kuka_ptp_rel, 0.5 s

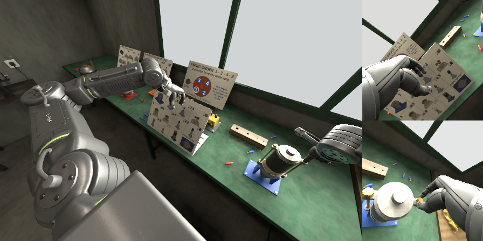R joints 108 35 -119 102 63 -72 100, 579 -170 247, -1 1 -100, 90 -45 -1, 1, tips 12 30 104, 13 50 105, 5 37 56, -8 34 50, -17 33 45. L joints 110 90 -101 122 80 -63 25, 454 357 318, 0 0 -100, -98 17 0, 33, tips 12 -16 105, 20 -62 105, 5 -63 106, -8 -34 55, -18 -33 50. Torso joints 751. Base. Camera 116 52 664, 55 45 -70, 64 -77 0

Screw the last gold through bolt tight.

R: PTP_REL {A1 6.92, A2 -12.54, A3 -12.60, A4 -9.54, A5 19.01, A6 -1.71, A7 17.67}
R: GRIP(0.0)
R: SET_middle({middle_x 0.0, middle_y 0.1, middle_z -1.2})
R: SET_ring({ring_x 0.1, ring_y -0.1, ring_z -2.0})
R: SET_little({little_x 0.1, little_y 0.1, little_z -1.1})
L: PTP_REL {A1 0.17, A2 -0.02, A3 0.16, A4 0.25, A5 0.00, A6 -0.31, A7 0.24}
L: GRIP(33.9)
SET_torso({t1 -0.9})
